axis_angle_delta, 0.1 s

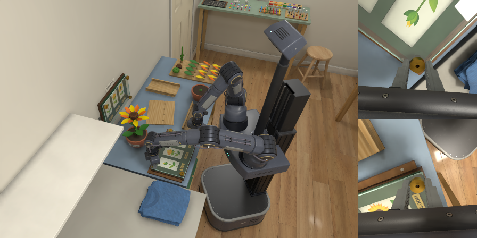R 327 -118 52, 0 0 -100, -68 73 0, 25. L 620 45 54, 0 0 -100, -10 100 0, 26. Base. Camera 697 913 1335, -17 -67 -72, -98 22 2

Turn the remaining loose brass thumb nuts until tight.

right position: 0.1 0.0 -0.1; rotation: -0.18 0.17 -0.97 0.7; gripper: 0.0
left position: 0.0 -0.1 0.0; rotation: -0.38 0.92 -0.11 0.1; gripper: 4.1
base: 0.0 0.0 0.0
